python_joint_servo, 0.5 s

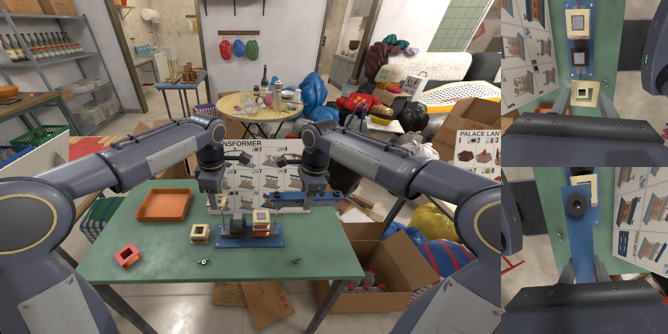R joints -3 22 19 83 -26 85 -65, 470 -172 192, 0 0 -100, 100 1 0, 32. L joints -14 26 17 78 -25 88 -62, 466 96 211, 0 0 -100, -100 10 0, 51. Torso joints 378. Base. Camera 61 -2 627, 80 -1 -60, -1 -100 0
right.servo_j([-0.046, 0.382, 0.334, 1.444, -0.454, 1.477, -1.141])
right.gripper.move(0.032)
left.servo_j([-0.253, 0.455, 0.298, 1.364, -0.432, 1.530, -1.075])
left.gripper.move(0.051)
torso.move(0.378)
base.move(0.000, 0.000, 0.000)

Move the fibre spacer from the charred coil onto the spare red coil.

right.servo_j([-0.050, 0.380, 0.336, 1.434, -0.454, 1.489, -1.141])
right.gripper.move(0.019)
left.servo_j([0.006, 0.281, 0.265, 1.633, -0.429, 1.350, -1.491])
left.gripper.move(0.039)
base.move(0.000, 0.000, -0.001)
